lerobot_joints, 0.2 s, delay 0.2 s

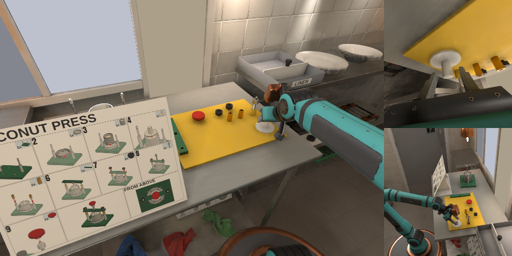R joints 16 -31 132 -6 38 9, 468 -131 53, 61 -24 -75, 37 93 0, 52. Base. Camera 4 398 533, 70 -30 -64, -39 -92 1
{"j1.pos": 16.0, "j2.pos": -30.8, "j3.pos": 132.0, "j4.pos": -6.0, "j5.pos": 37.8, "j6.pos": 9.0, "grip.pos": 48, "forward.pos": 0.0, "left.pos": 0.0, "turn_left.pos": 0.0}

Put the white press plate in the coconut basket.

{"j1.pos": 16.1, "j2.pos": -30.4, "j3.pos": 132.2, "j4.pos": -6.0, "j5.pos": 37.3, "j6.pos": 8.9, "grip.pos": 48, "forward.pos": 0.0, "left.pos": -0.1, "turn_left.pos": 0.0}
